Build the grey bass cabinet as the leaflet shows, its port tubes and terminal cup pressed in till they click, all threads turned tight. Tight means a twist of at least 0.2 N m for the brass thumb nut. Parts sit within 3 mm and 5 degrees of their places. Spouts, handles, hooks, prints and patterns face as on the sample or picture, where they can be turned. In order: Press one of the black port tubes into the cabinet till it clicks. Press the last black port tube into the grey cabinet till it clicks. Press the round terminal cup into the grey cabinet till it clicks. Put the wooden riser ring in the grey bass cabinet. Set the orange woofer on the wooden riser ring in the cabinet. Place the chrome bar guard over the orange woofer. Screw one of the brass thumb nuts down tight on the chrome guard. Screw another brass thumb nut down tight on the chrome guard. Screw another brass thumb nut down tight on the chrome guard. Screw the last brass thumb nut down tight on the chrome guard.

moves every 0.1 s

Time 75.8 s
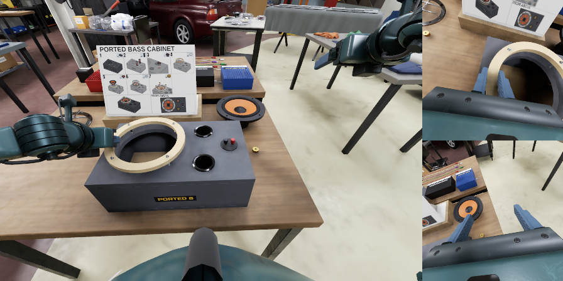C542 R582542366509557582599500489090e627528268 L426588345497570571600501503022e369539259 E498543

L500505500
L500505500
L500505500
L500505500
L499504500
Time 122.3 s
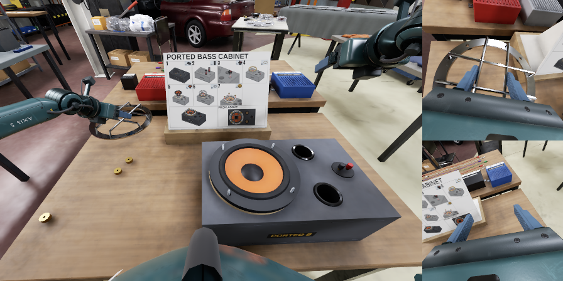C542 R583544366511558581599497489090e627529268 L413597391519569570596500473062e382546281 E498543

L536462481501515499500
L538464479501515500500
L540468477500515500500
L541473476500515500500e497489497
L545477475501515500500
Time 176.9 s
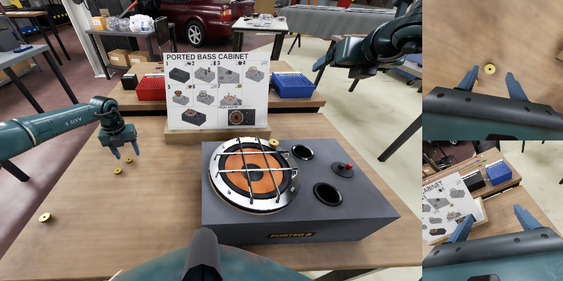C542 R582544366510558581599502486090e626524268 L419626364500600500596500526060e397552294 E498543

R503496503503497498500e502498495
hold
hold
R500500500 L501500500
hold
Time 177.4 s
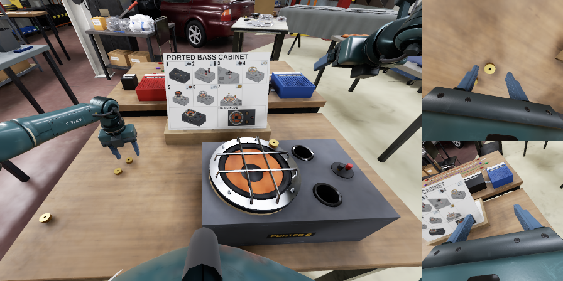C542 R583543367509557582599501488090e627523267 L419626364500600500596500526060e397552294 E498543

hold
hold
L498506499500499500482
L496512498
L496516498
L497515499
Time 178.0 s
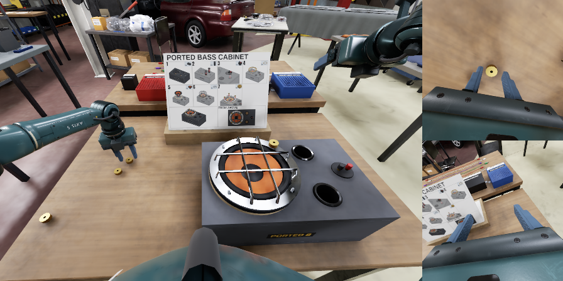C542 R583543367509557582599502487090e627523267 L418630363500600500596500527042e397554294 E498543

L499512499
L500508500
hold
L500501500
L500500500501500500474
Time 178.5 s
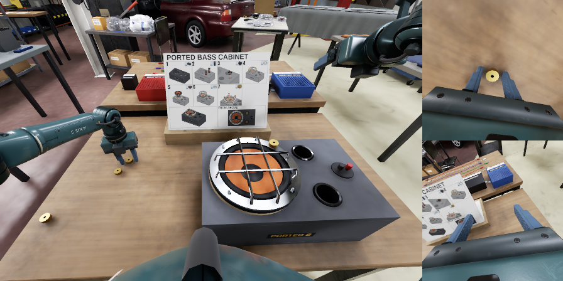C542 R583543367509557582599502487090e627523267 L417634363500600500596500527042e398556294 E498543

hold
hold
hold
hold
hold
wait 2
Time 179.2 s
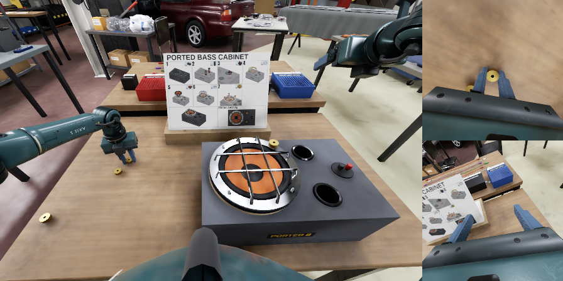C542 R583543367509557582599502487090e627523267 L417634363500600501596500527024e397556294 E498543

L500492500
L503483499
L514476496500498500500
L527474492499496500500
L536473490499494500500
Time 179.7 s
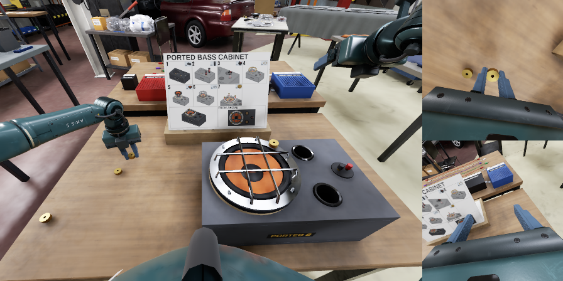C542 R583543367509557582599502487090e627523267 L425624361500600500595500531024e395551293 E498543

L542474488499493500500
L545475487499494500500
L545475488499494499500
L545475488500493499500
L545475487500493500500
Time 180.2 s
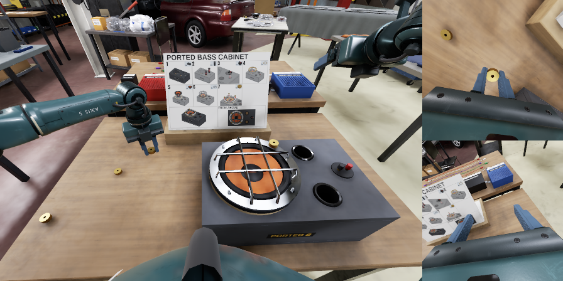C542 R583543367510557582599501487090e627523267 L450610354500600501590500543024e399546297 E498543

L545475487499494500500e519486513
L545475488499494500500
L544475488500493500500
L544476487500493500500
L544475487499494499500
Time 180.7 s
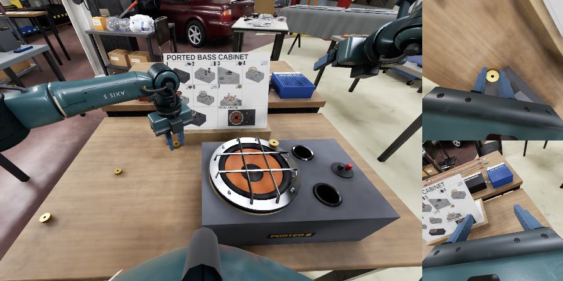C542 R583543367510557582599501487090e627523267 L474596347500600500584500554024e411539304 E498543

L544475488499494499500
L544475488500493500500
L544475487500493500500
L544476488500494500500
L543478488499494500500
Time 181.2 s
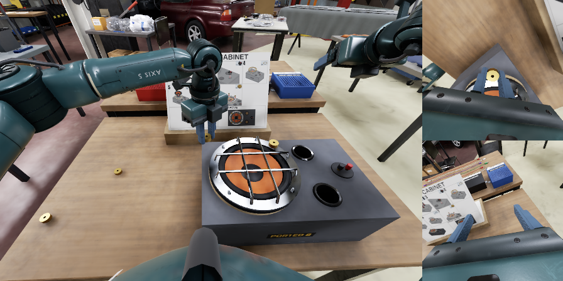C542 R583543367510557582599501487090e627523267 L499583341500600500577500564024e428532309 E498543

L537485490500495500500
L527494492500496500500
L515503496
L505507499
L500506500500500499500
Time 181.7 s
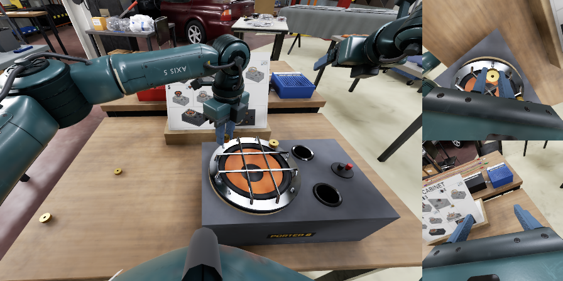C542 R583543367509557582599501487090e626523267 L509581338500600500573500568024e439531310 E498543

hold
hold
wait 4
L500501501
L499503501
L499504501
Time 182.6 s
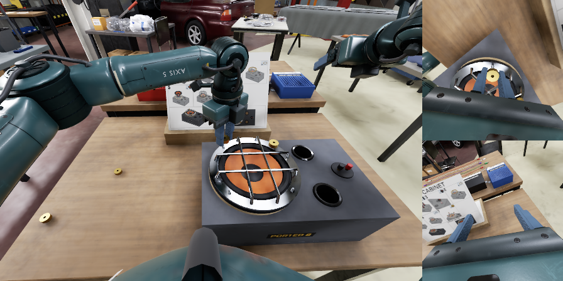C542 R583543367509557582599502487090e627523267 L508583338501600500573500568024e438532310 E498543

L499504501
L499504501
L499505501
L499505501
L499505501
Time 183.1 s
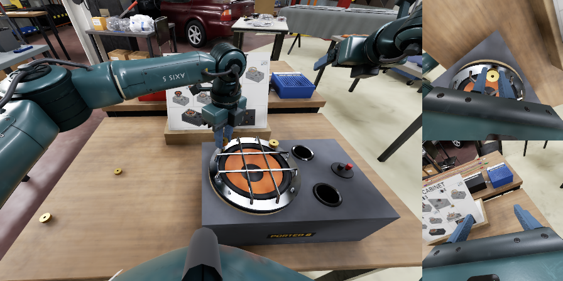C542 R583543367509557582599502487090e627523267 L508585338501600500573500568024e438533310 E498543

L500504501
L500504500
L500505500
L500506500
L500503500
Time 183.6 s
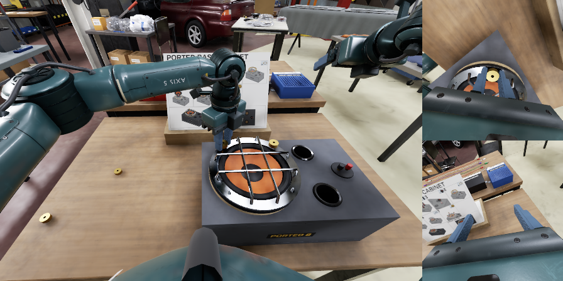C542 R583543367509557582599502487090e626523267 L508587338500600499573500568024e438534310 E498543

hold
hold
L500500500
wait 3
L500501501500512500506
L500502501501527500500
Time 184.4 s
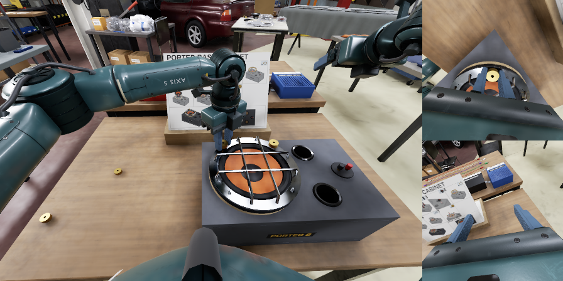C542 R583543367509557582599502487090e627523267 L508587339500600499581500558024e438534310 E498543

L500502501501539500500
L500502501501547499500
L500502501501550499500
L499502501501551499500
L499502501501551499500
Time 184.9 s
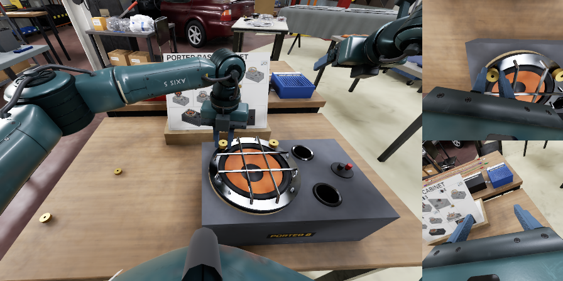C542 R583543367509557582599502487090e626523267 L508588339501600499596499473024e438535310 E498543

L499502501501551499500
L499502501501551499500
L499502501501551499500
L499502501501552499500
L499502501501550500500
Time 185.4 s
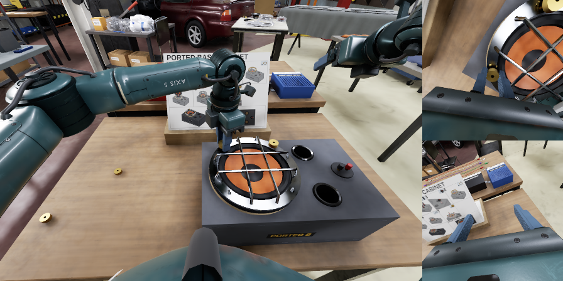C542 R583543367509557582599502487090e626523267 L508588339501600499533499406024e438536310 E498543

L499502501501551500500
L499502501501552499500
L498502501501551499500
L498502501501550500500
L498502501501550500500
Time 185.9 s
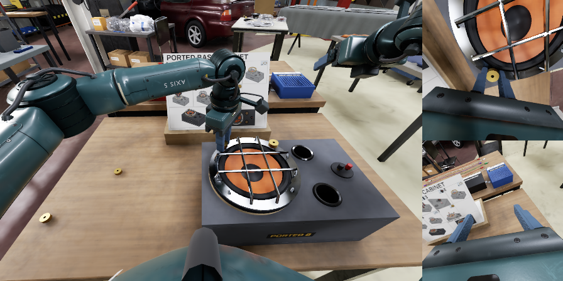C542 R583543367509557582599502487090e626523267 L508588338501600499442500418024e438536310 E498543

L499502501501551500500
L499502502501552500500
L499502502501552499500
L499501502501552499500
L499501502501551499500
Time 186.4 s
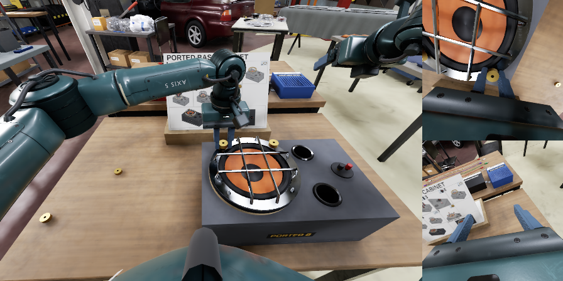C542 R583543367509557582599502487090e626523267 L508588338500600498400500501024e438537310 E498543

L499501502502551499500
L499501502502550499500
L499501502501542499500
L499501502501533500500
L499501502501519500500
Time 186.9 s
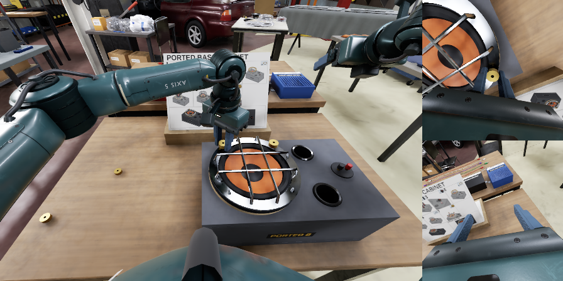C542 R583543367509557582599502487090e626523267 L508588338500600499426501568024e438537310 E498543

hold
hold
L500500500500500500500
hold
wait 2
L500500500500500500510
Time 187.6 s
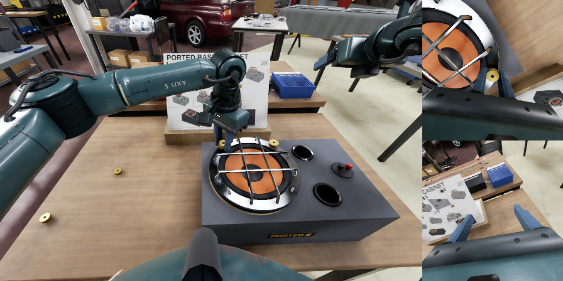C542 R583543367509557582599502487090e627523267 L508588338500600499430501572024e438537310 E498543

hold
hold
hold
L500500500500499500500
L500501501500489500500
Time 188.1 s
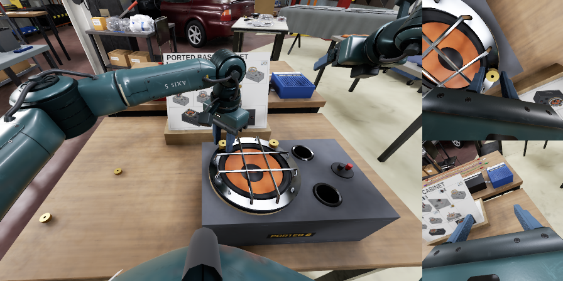C542 R583543367509557582599502487090e627523267 L508588338500600499430501571034e438537310 E498543

L500501501500476500500
L499501501500463500500
L499500501500452501500
L500500500499447501500
L500500500499446501500
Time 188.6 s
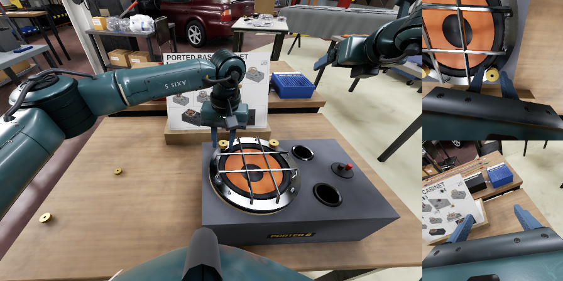C542 R583543367509557582599501487090e627523267 L508588339500600500401500516034e438537310 E498543

L500500500500446501500
L500500500500447501500
L500500499500447500500
L500500500499446500500
L500500500499445500500
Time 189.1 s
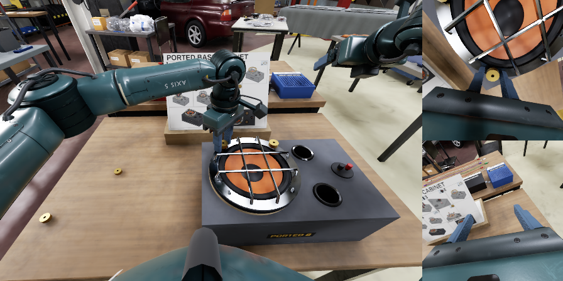C542 R583543367509557582599502487090e627523267 L508588339500600499443499418034e438536310 E498543

L500500500500447501500
L500500500500446501500
L501500500499446501500
L500500500499447500500
L500500500500445501500
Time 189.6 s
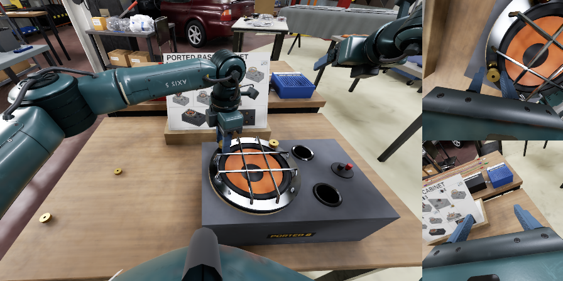C542 R583543367509557582599502487090e627523267 L508588339500600498531499405034e438536310 E498543

L500500500500446501500
L500500500500446501500
L500500500499447501500
L500500500499446500500
L500500500500446500500e498502500
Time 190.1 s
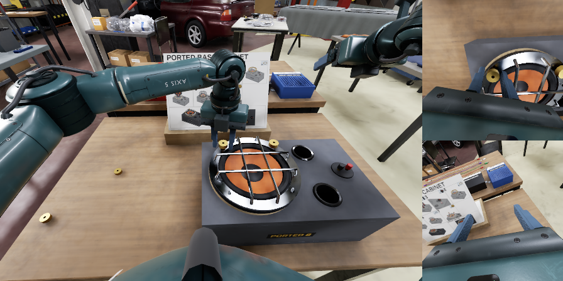C542 R583543367509557582599502487090e627523267 L508588339500600499599499486034e438535310 E498543

L500500500500446501500
L500500500499446501500
L500500500499446501500
L500500500499446501500
L500500500500447501500
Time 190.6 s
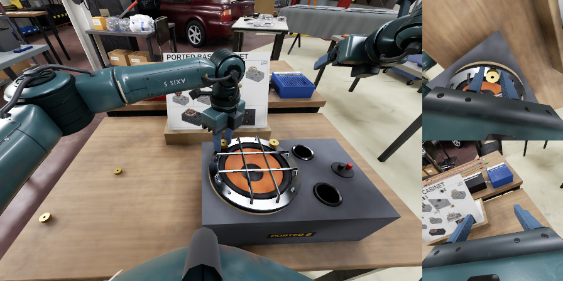C542 R583543367509557582599502487090e626523267 L508588339500600499571501570034e438535310 E498543

L500500500500453501500
L500500500500463500500
L500500500499478500500
L500500500499492500500
hold
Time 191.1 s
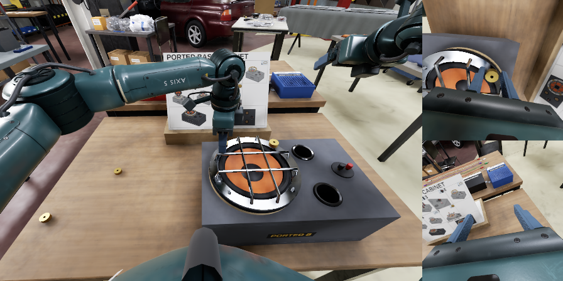C542 R583543367509557582599502487090e627523267 L508588339500600499512501599034e438534310 E498543

L500500500500500500487
hold
L500501500
hold
L500501501501501500500
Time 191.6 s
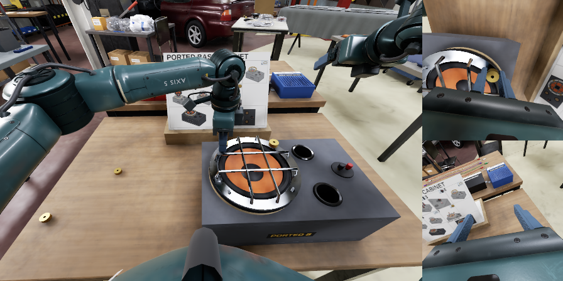C542 R583543367509557582599502487090e627523267 L508588338500600499512501599025e438534310 E498543

L500501501501511500495
L500501501500525500500
L500501501500538499500
L500501501501548499500
L500501501501552499500
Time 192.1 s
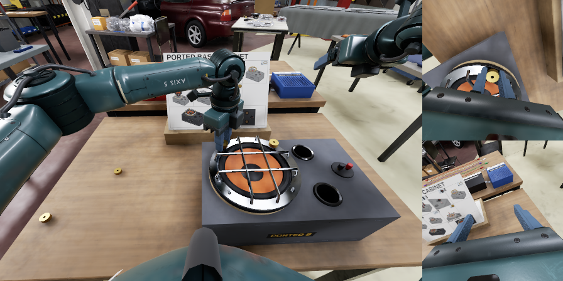C542 R583543367509557582599502487090e627523267 L508588339500600499561501579025e438535310 E498543

L500501500501554499500
L500501500501554499500
L500501500500555499500
L500501500500555499500
L499501500501555499500
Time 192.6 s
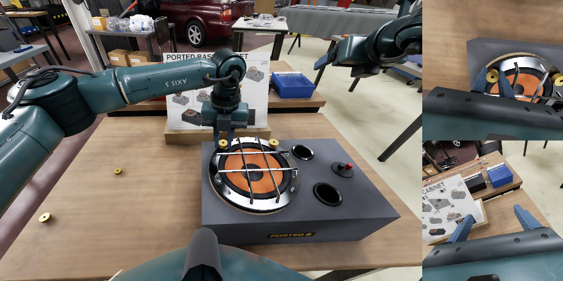C542 R583543367509557582599502487090e626523267 L508588339500600499598500479024e438535310 E498543

L499501500501553499500
L499500500500554499500
L499500500500555499500
L498500500500555499500
L498500500500553499500
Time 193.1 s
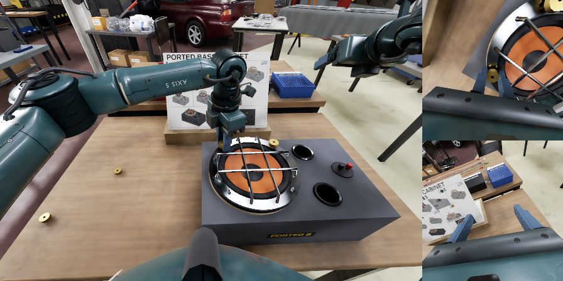C542 R583543367509557582599502487090e626523267 L508588338500600499543499410024e438536310 E498543

L498500500500554499500
L498500501500553499500
L498500501501555499500
L498500501501555499500
L498500502501554500500
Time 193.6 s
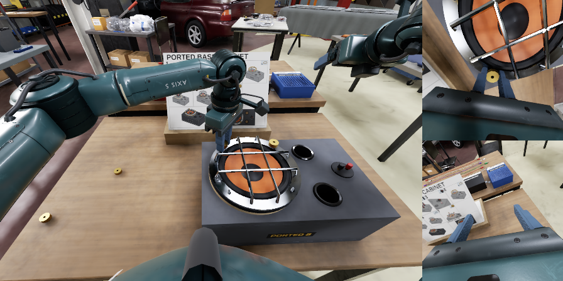C542 R583543367509557582599502487090e626523267 L508588338500600499436499423024e438537310 E498543

L498500502501553500500
L498500502501553499500
L498500502501554499500
L499500502501554499500
L499500502501554499500
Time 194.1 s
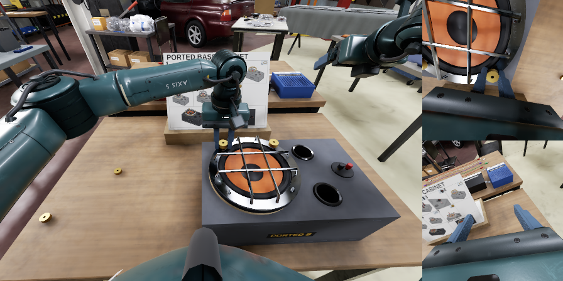C542 R583543367509557582599502487090e626523267 L508588338499600499401499514024e439537310 E498543

L499500502501554498500
L499500502501546498500
L500500502501537499500
L500500502501523499500
hold
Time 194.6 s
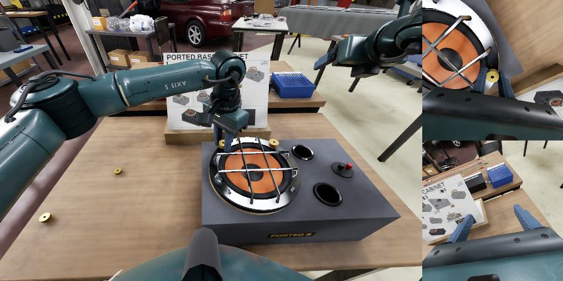C542 R583543367509557582599502487090e626523267 L508588338500600499431501572024e438537310 E498543

L500500502500501500500
hold
hold
L500500500500500500500
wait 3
L500500501500500500510
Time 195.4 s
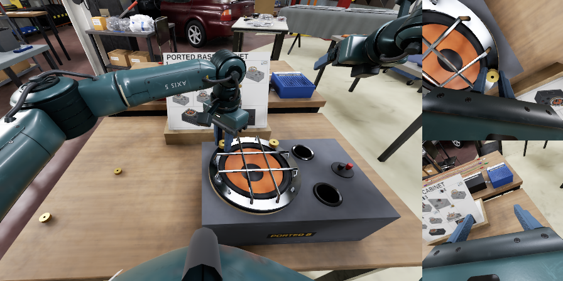C542 R583543367509557582599502487090e626523267 L508588338500600499432500573024e438537310 E498543

hold
hold
hold
hold
L500500500500490500500
L500500501500477500500
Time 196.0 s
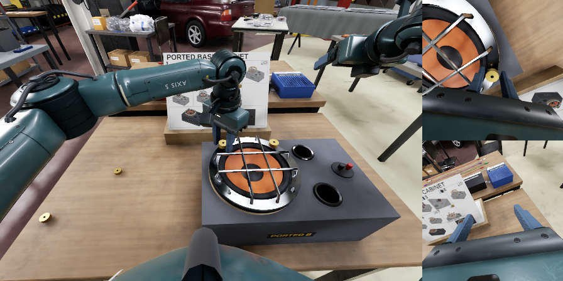C542 R583543367509557582599502487090e626523267 L508588338500600499424500565034e438537310 E498543

L500500501500464500500
L500500501500454501500
L500500500500448501500
L500500500500446501500
L499500500500446500500
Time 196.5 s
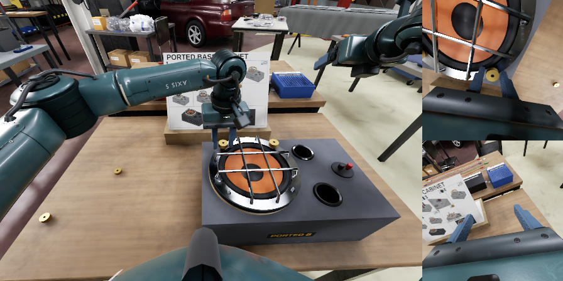C542 R583543367509557582599502487090e626523267 L508588339499600500402499480034e438537310 E498543

L500500500500446500500
L500500500499446501500
L500500500499446501500
L500500500500446501500
L500500499500447501500
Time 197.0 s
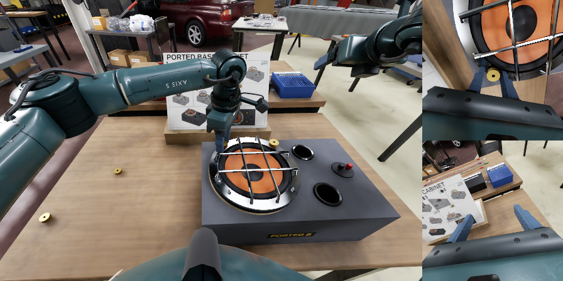C542 R583543367509557582599502487090e627523267 L508588339499600499466499406034e439536310 E498543

L500500499500446500500
L500500500500446500500
L500500500499446501500
L500500500499446501500
L500500500500446501500
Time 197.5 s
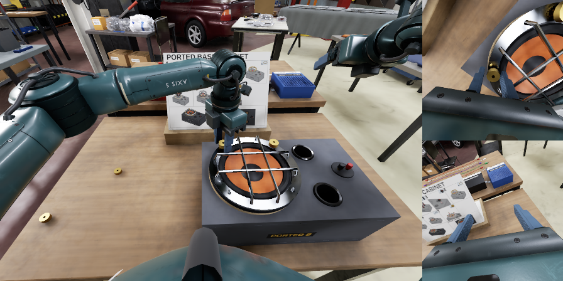C542 R583543367509557582599502487090e626523267 L508588339499600498563499422034e439536310 E498543

L500500500500446501500
L500500500500446501500e500502500
L500500500500446501500
L500500500500445500500
L500500500500445500500
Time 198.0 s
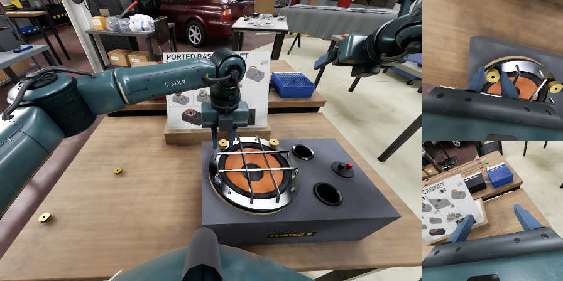C542 R583543367509557582599502487090e626523267 L508588339500600499600500503034e438536310 E498543

L500500500499446501500
L500500500499446501500
L500500500500446501500
L500500500500445501500
L500500500500451500500
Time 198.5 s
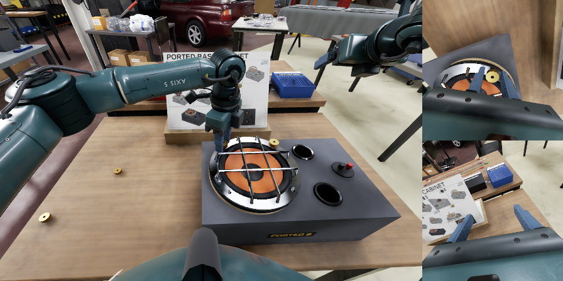C542 R583543367509557582599502487090e626523267 L508588338500600499541501591034e438535310 E498543

L500500500500460500500
L500500500499475500500
L500500500499489500500
hold
L500500500500500500487
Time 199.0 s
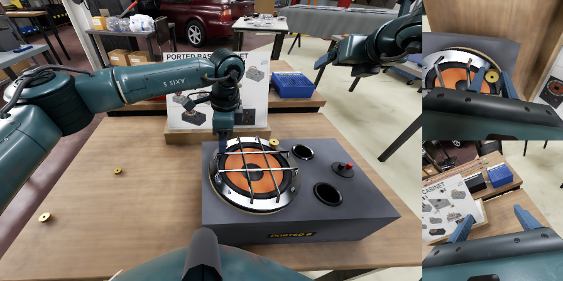C542 R583543367509557582599502487090e626523267 L508588339501600499511501599034e438535310 E498543

hold
hold
hold
L500501501
L500501501500509500495
L500501501501522500500
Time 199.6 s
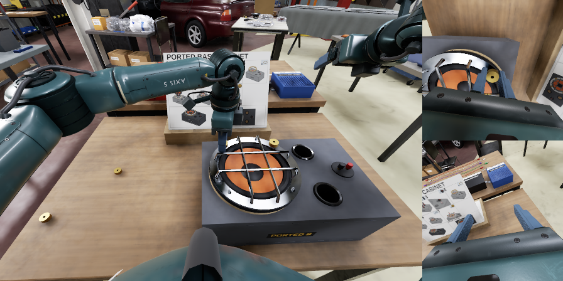C542 R583543367509557582599502487090e626523267 L508588339501600499521501598025e438535310 E498543

L500501501501536500500
L500501501500547499500
L501501500500552499500
L500501500501554499500
L500501500501554499500
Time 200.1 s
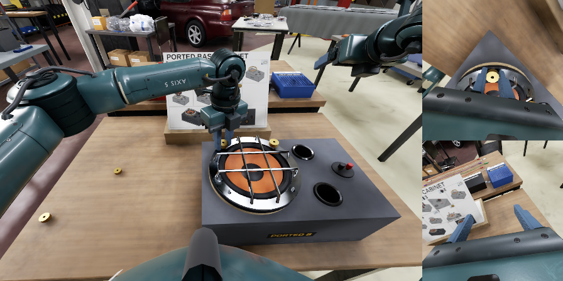C542 R583543367509557582599502487090e626523267 L508588339500600499590501543024e438536310 E498543

L500500500500553499500
L500500500500555499500
L499500499500554499500
L499500499500553499500
L499500499500554499500
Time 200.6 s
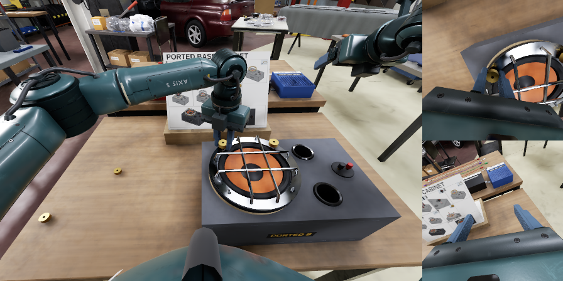C542 R583543367509557582599502487090e626523267 L508588339499600499589500455024e439536310 E498543

L499500500500554499500
L498500500500554499500
L498500500500554499500
L498500500500555499500
L498500501500554499500
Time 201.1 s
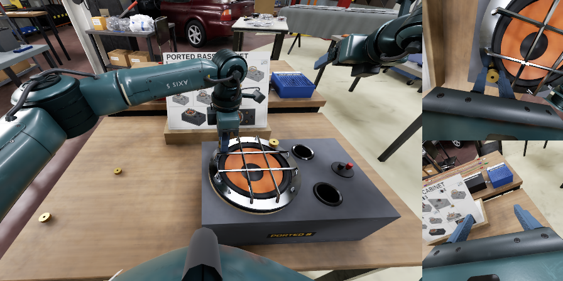C542 R583543367509557582599502487090e626523267 L508588338499600499497499400024e439536310 E498543

L497500501500553499500
L497500501500554499500
L498500502501554499500
L498500502501555499500
L498500502501554499500
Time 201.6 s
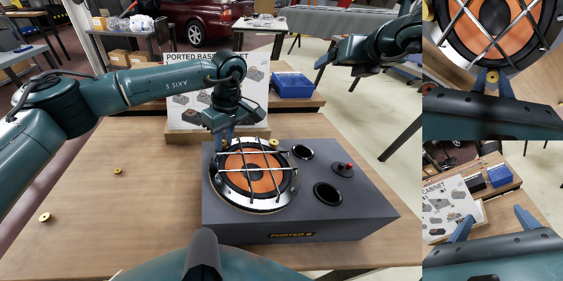C542 R583543367509557582599502487090e626523267 L508588338500600499413499451024e439537310 E498543

L498500502501554499500
L498500503501553499500
L499500503501554499500
L499500503501554499500
L499500503501548498500
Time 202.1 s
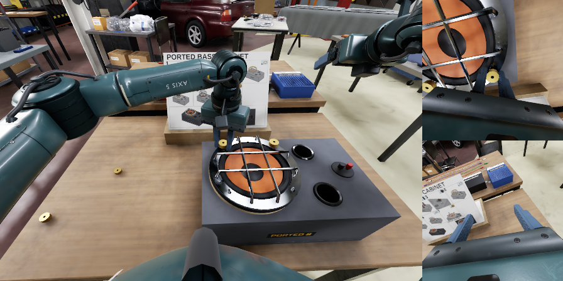C542 R583543367509557582599502487090e626523267 L508588338499600499408500539024e439537310 E498543

L500500502501540498500
L500500502501525499500
L500500502501511499500
hold
hold
